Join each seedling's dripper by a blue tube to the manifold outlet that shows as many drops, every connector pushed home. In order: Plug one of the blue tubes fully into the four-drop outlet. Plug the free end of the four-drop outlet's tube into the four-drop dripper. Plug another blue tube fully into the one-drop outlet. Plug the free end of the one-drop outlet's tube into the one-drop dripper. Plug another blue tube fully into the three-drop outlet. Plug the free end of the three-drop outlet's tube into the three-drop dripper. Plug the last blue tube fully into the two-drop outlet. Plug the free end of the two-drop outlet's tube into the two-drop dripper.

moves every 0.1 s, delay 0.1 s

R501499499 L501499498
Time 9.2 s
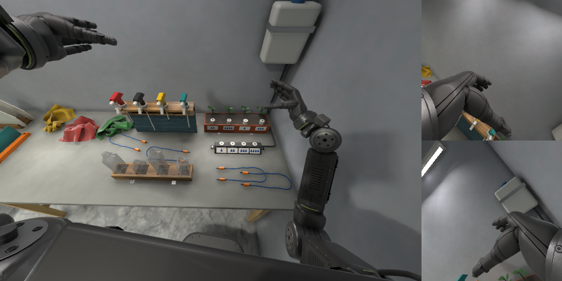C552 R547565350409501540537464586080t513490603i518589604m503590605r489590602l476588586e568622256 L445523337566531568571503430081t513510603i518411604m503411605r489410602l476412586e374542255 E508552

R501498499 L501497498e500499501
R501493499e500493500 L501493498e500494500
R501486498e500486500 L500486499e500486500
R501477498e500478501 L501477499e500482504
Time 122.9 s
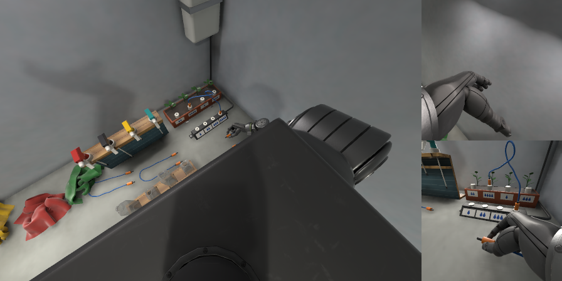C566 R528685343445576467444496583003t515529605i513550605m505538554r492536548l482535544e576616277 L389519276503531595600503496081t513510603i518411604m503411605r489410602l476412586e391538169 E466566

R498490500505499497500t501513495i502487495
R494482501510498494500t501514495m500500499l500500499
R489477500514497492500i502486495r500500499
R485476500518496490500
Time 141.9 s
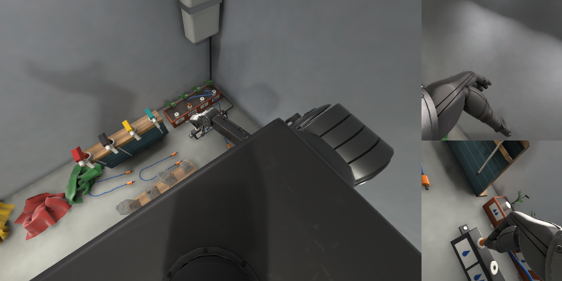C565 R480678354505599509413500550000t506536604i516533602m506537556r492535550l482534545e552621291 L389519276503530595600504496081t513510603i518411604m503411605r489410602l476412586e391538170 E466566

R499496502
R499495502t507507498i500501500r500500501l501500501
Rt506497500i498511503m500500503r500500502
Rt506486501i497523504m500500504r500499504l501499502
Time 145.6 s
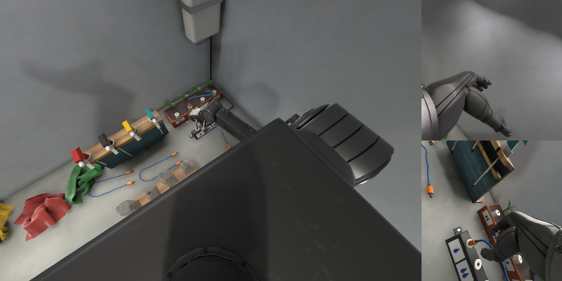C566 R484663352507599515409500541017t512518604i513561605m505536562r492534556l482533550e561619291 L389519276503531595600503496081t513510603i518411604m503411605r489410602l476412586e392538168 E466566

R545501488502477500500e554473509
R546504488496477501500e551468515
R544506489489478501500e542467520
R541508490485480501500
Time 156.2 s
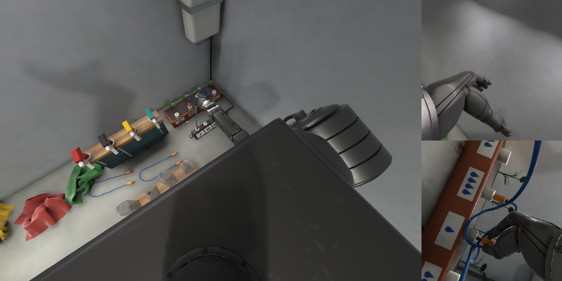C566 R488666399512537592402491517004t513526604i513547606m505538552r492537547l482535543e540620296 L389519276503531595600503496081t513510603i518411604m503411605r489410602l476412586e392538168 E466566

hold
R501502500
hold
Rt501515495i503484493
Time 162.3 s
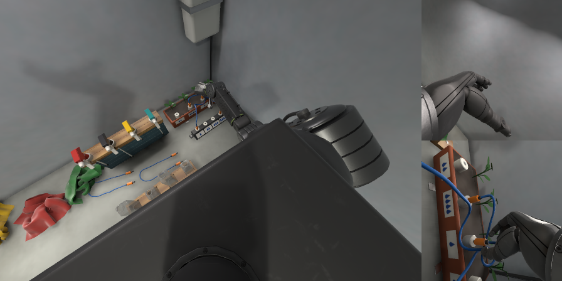C566 R488662399510588547406492534014t513520604i513558605m506537562r492534555l482533550e540615306 L389519276503531595600503496081t513510603i518411604m503411605r489410602l476412586e391538168 E466566

R502496503477502504500r500499500
R502496503478502504500
R502496503480501504500
R501496502485501503500
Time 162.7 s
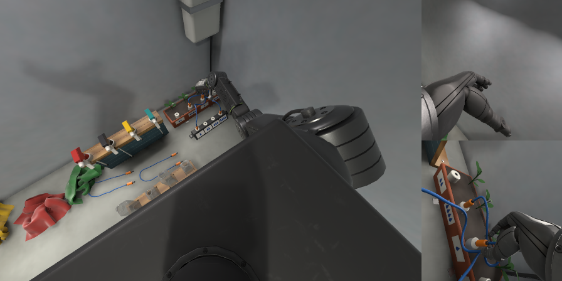C566 R488662399506598519407498538014t513520604i513558605m506537562r492533555l482533550e536608317 L389519276503531595600503496081t513510603i518411604m503411605r489410602l476412586e391538168 E466566

R501497501489500502500r499500501
hold
hold
hold
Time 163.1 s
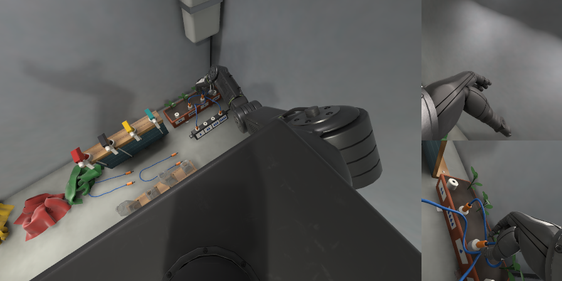C566 R488661399504599510407500538014t513520604i513558605m506537562r491533556l482533550e535605321 L389519276503531595600503496081t513510603i518411604m503411605r489410602l476412586e392538168 E466566

hold
Rr500501500
hold
Rr501501500
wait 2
R502500501t500501500
R503501502t501509498i501492498m500500499r500500499
R504501502t500502500i500498500m499500500r500499500
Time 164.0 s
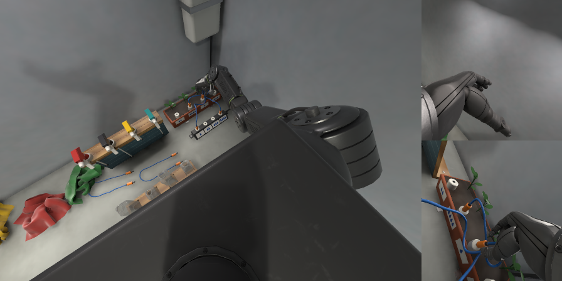C566 R488661400504599510407500538014t513521604i513558605m506537562r492534556l482533550e535604321 L389519276503531595600503496081t513510603i518411604m503411605r489410602l476412586e391538168 E466566

R503501501t500506499i500494499
Rt501515495i502485495m500500498r499500498l500500498
Rt500501500i500499500m500500501r499500500l500500501
Rt501508498i501492498m500500499r500500499l500500499
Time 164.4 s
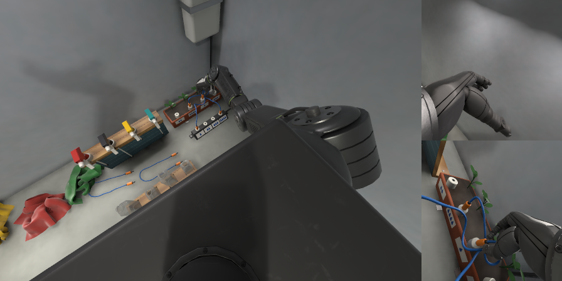C566 R489661400504599510407500538001t513529603i514549603m505536562r492534555l482533549e535604321 L389519276503531595600503496081t513510603i518411604m503411605r489410602l476412586e392538168 E466566

Rt499492503i498509503m500500501r500500502l500500501
Ri499507502m500500501
Rt499491502i499509502
Rt500497500i500503500
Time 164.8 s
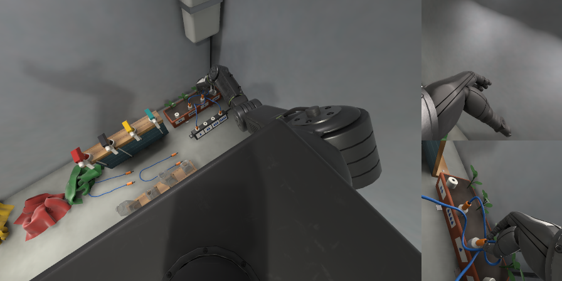C566 R489661400504599510407500538005t513526604i513552605m505536562r492534555l482533550e535604321 L389519276503531595600503496081t513510603i518411604m503411605r489410602l476412586e391538168 E466566

hold
R501499500
R501499501t500501500
Rt500505500i500496500
hold
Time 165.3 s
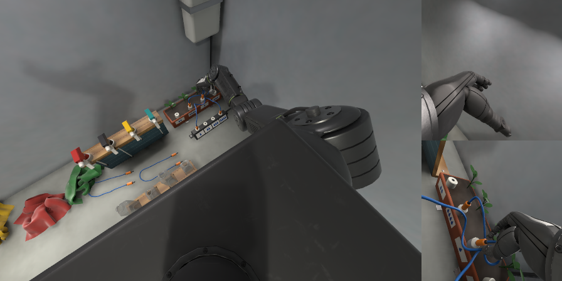C566 R489661401504599510407500538008t512525605i513554605m505536563r492534556l482533550e534604322 L389519276503531595600503496081t513510603i518411604m503411605r489410602l476412586e391538168 E466566

Rt500505500i500496500
Rt500505500i500496500
Rt500504500i500496500
Rt500505500i500495500
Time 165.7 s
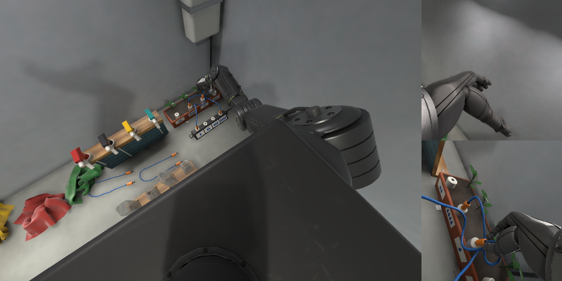C566 R489661401504599510407500538000t513530605i513549605m505536563r492534556l482533550e534603322 L389519276503531595600503496081t513510603i518411604m503411605r489410602l476412586e391538168 E466566

Rt500499500i501495500
Rt500504499i500497499r500500499
Rt501509497i501492497m500500498r500500498l500500498
Rm500500497r500500497
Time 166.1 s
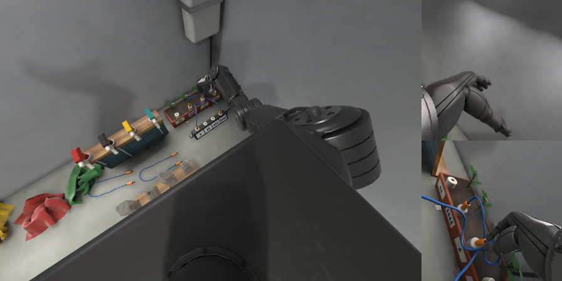C566 R489661401504599510407500538000t512530605i513547605m505536562r492534555l482533550e534603322 L389519276503531595600503496081t513510603i518411604m503411605r489410602l476412586e392538168 E466566

Rl501500498
Rm500500497r500500498l501501498
Rr500500498
Rm500500497r500500498l500500498
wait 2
R500500498m500500499r500501499l500501499
R499501497
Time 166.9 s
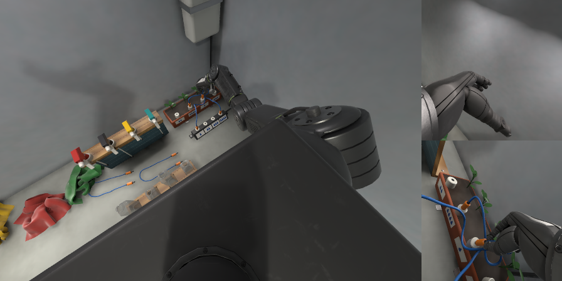C566 R489661401504599510407500538000t512531605i514547605m505537557r492533551l482533546e534603322 L389519276503531595600503496081t513510603i518411604m503411605r489410602l476412586e391538168 E466566

R499503497
R499504497
R499506497
R500507498
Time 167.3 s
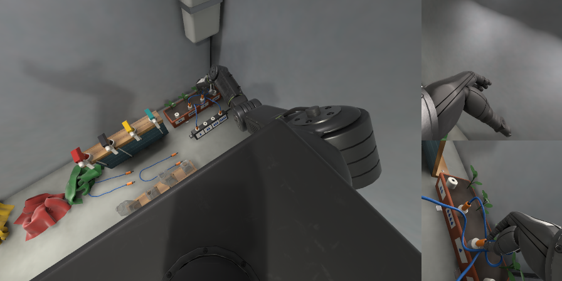C566 R488662400504599510407500538000t512531605i513547605m505537556r492534550l482534545e534604322 L389519276503531595600503496081t513510603i518411604m503411605r489410602l476412586e391538168 E466566

hold
R501506499
hold
hold
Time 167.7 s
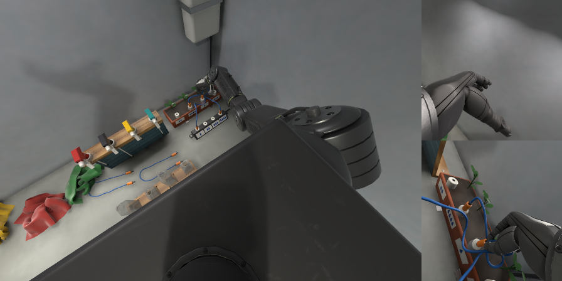C566 R488662401504599510407500538000t512531605i514546605m505537556r492535550l482534545e534604322 L389519276503531595600503496081t513510603i518411604m503411605r489410602l476412586e391538169 E466566

hold
R501506498t502513496i502490496r500501499
R501508498t502516495i502487495m500501499l500500499
R501510497m500501498r500501498l500501498
R501513498
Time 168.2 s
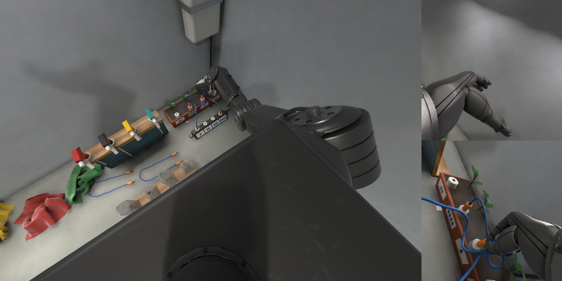C566 R488663400504599510407500538000t511531605i514546605m505538555r492535549l482534544e534604322 L389519276503531595600503496081t513510603i518411604m503411605r489410602l476412586e391538169 E466566

R502514498m500500498r500501498
R502516498
hold
hold
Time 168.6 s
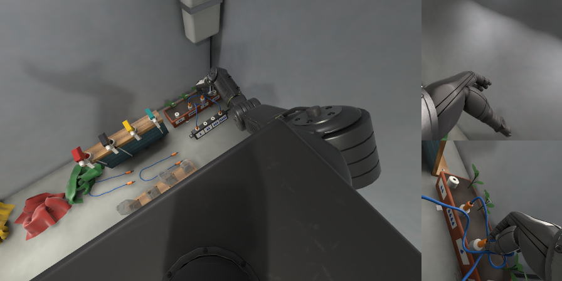C565 R488664401504599511407499538000t510532605i514546605m505538553r492536546l482535543e533603323 L389519276503531595600503496081t513510603i518411604m503411605r489410602l476412586e391539170 E466566

hold
hold
R501507499
R501503499
R501500499
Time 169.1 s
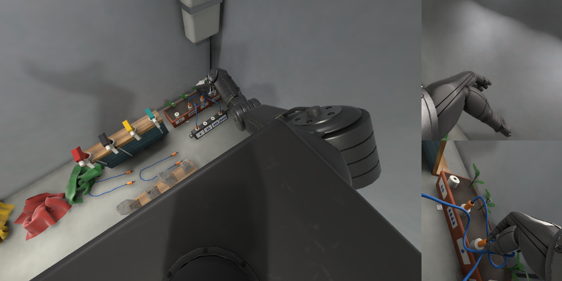C565 R488664401504599511407499538000t510532605i514546605m505538553r492536546l482535543e533604323 L389519276503531595600503496081t513510603i518411604m503411605r489410602l476412586e391539170 E466566

R501497499
R501497499t503509497i501493497m500500502r500499501l500500501
Rt503496499i500505499m500499503r500498505l500499502
Rt502488500i499513500m500499508r500498508l501498506
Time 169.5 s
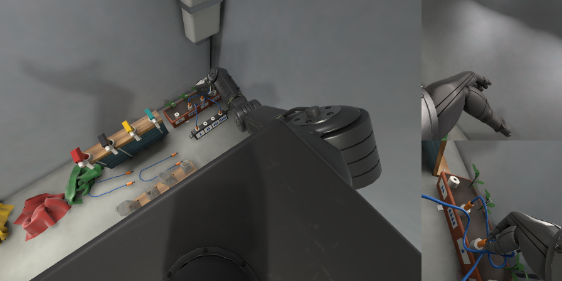C566 R488663399504599510407500538000t511530605i514547605m505538554r492535548l481535544e534604321 L389519276503531595600503496081t513510603i518411604m503411605r489410602l476412586e391538168 E466566

Rt502487500i499514501m500499505l500499504
Rt501489500i499511501r499500505
R501500499t500495500m500500503r499500504l500500501
Rt500499500m500500504l500500501
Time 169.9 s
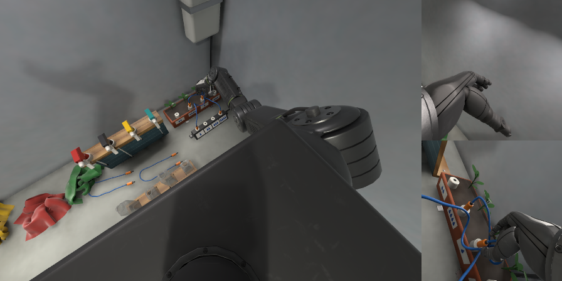C566 R488663400504599510407500538018t513518605i513560606m505537559r491534555l482534548e534604321 L389519276503531595600503496081t513510603i518411604m503411605r489410602l476412586e391538168 E466566

Rm500500504
Rm500501505l500500501
hold
Rr501500500
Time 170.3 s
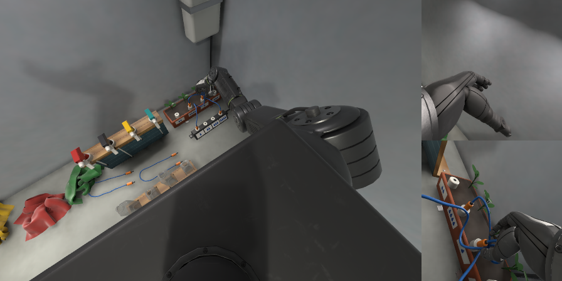C566 R488663399504599510407500538018t513518605i513561605m506537564r491534557l481534549e534604321 L389519276503531595600503496081t513510603i518411604m503411605r489410602l476412586e391538168 E466566

Rm499500502r501500499
R500498497m499500501
R499495494m499500500r500500499l501499501
R496489488
R495482484500501501500
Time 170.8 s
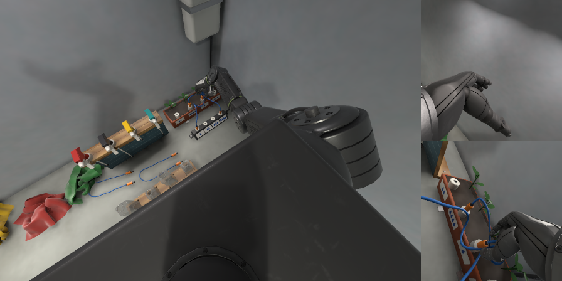C566 R488662398504599510407500538018t513518605i513561605m505537564r492534556l482533550e535606319 L389519276503531595600503496081t513510603i518411604m503411605r489410602l476412586e391538168 E466566

R496470480500503503500m500500499
R498461479501507505500i500499500m500500498
R501456478502511508500e511519472
R503457477503514510500e508520468
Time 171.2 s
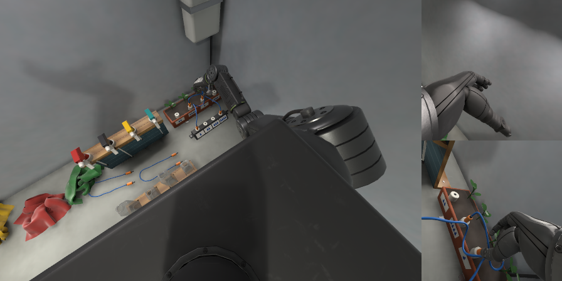C566 R486650391501599511410496543018t513518605i513560606m505537563r492534556l482533550e539612312 L389519276503531595600503496081t513510603i518411604m503411605r489410602l476412586e392538168 E466566

R505463476503516512500e508520465
R508471475503516513500e514518465
R511479469502514512500e522516463
R513487461501510511500
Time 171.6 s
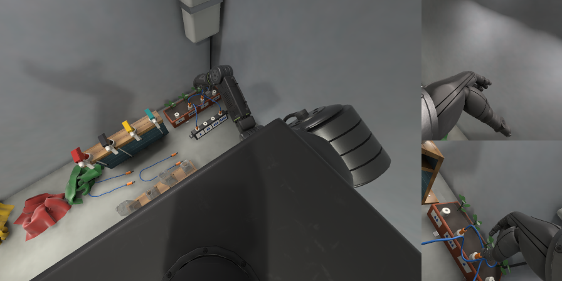C566 R487640384491598515419484557018t513518605i513560606m505537562r492534556l482533550e542617303 L389519276503531595600503496081t513510603i518411604m503411605r489410602l476412586e392538168 E466566

R514495456498503508500
R514501456496498504500
R511503464496496501500
R508503474
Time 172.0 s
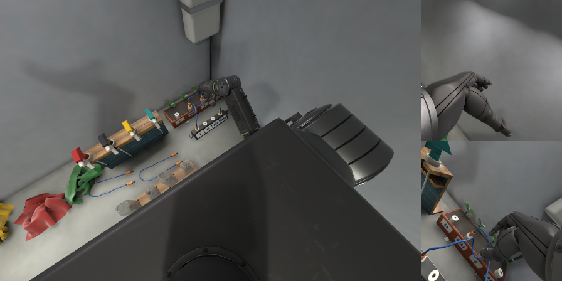C566 R491639369483598514423479560018t513518605i513560606m505537562r492534556l482533550e551622289 L389519276503531595600503496081t513510603i518411604m503411605r489410602l476412586e391538168 E466566

R504502486499498500500
hold
hold
hold
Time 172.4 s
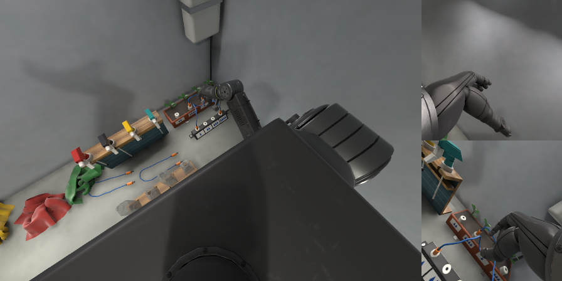C566 R492639366483598512422479559018t513518605i513560606m505537562r492534556l482533550e553622286 L389519276503531595600503496081t513510603i518411604m503411605r489410602l476412586e391538168 E466566

R497501495499500500500e504500501
R491502489497500501500e506499501
R481508478494501502500e502501497
R473514470490501502500e501501495
R467521464488501502500e496502492
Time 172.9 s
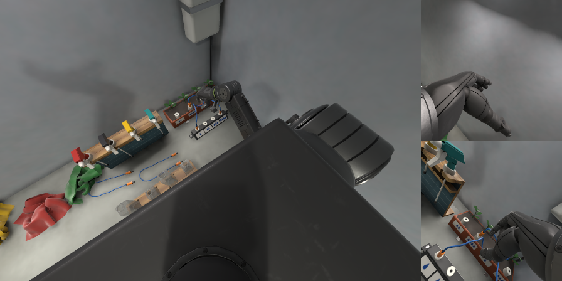C566 R488641361482598508422481560018t513518605i513560606m505537562r492534556l482533550e554622285 L389519276503531595600503496081t513510603i518411604m503411605r489410602l476412586e391538168 E466566

R465526462487501502500e498501494
R465530461487501503500e499501496
R466532462488500503500e498501497
R466534462488500504500e497501498
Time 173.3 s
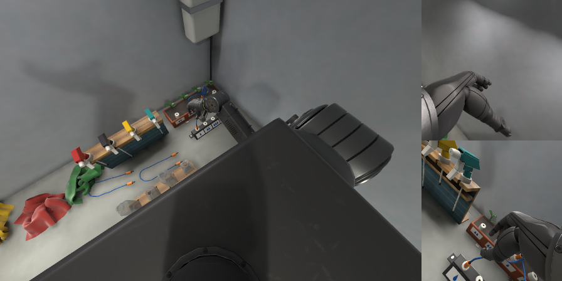C566 R476650348480598494424488563018t513518605i513560606m505537562r492534556l482533550e553623283 L389519276503531595600503496081t513510603i518411604m503411605r489410602l476412586e391538169 E466566

R467535463488500503500e495501499
R467537464488500503500e495500503
R468538465489500503500e491501502
R468539465490500503500e489500504
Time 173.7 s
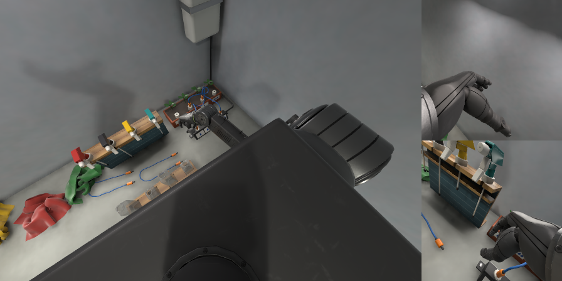C566 R464662336477596481424495565018t513518605i513560606m505537562r492534556l482533550e551623284 L389519276503531595600503496081t513510603i518411604m503411605r489410602l476412586e391538169 E466566

R469539466491500503500e488500506
R472538467492500503500e488499510
R475536471494499502500e488498512
R482529478e489498510
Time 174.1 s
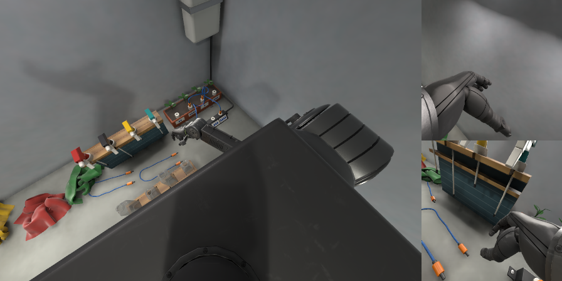C566 R455673325475593472424499565018t513518605i513560606m505537562r492534556l482533550e548623285 L389519276503531595600503496081t513510603i518411604m503411605r489410602l476412586e391538169 E466566

R488520485498500501500e491499507
R494510492
hold
hold
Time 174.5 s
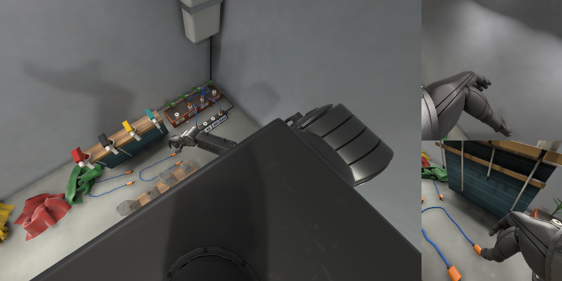C566 R450681319474591469424500565018t513518605i513560606m505537562r492534556l482533550e545622288 L389519276503531595600503496081t513510603i518411604m503411605r489410602l476412586e392538168 E466566

hold
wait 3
R502500501
hold
hold
